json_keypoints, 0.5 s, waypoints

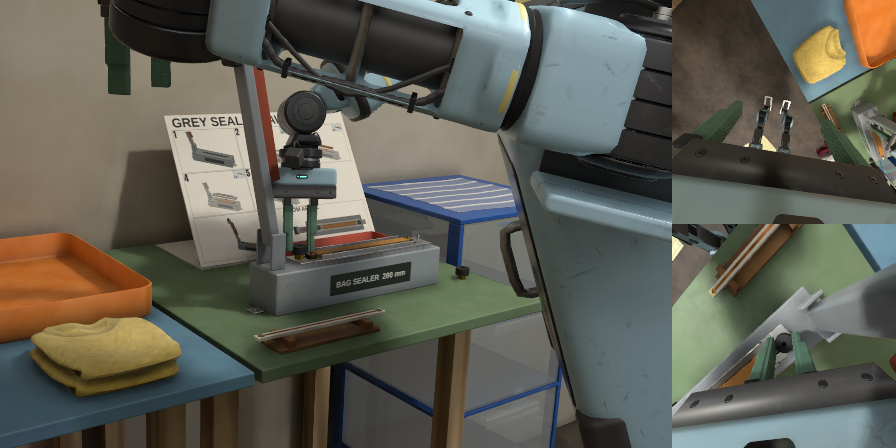R 394 -409 101, -6 22 -97, 96 28 0, 23. L 495 21 380, 0 0 -100, 0 -100 0, 110. Base. Camera 177 868 441, 12 -97 -23, -99 -13 4
{"right": {"points": [401.5, -435.1, 217.5, 373.5, -414.5, 100.6, 415.1, -402.6, 100.7]}, "left": {"points": [495.0, 20.5, 499.8, 495.1, -44.4, 379.7, 495.1, 85.6, 379.8]}, "base": [0.0, 0.0, 0.000]}

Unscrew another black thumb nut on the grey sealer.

{"right": {"points": [381.9, -433.1, 218.7, 370.9, -395.2, 101.6, 420.7, -425.5, 101.7]}, "left": {"points": [495.5, 20.1, 499.7, 495.5, -44.8, 379.7, 495.5, 85.2, 379.8]}}
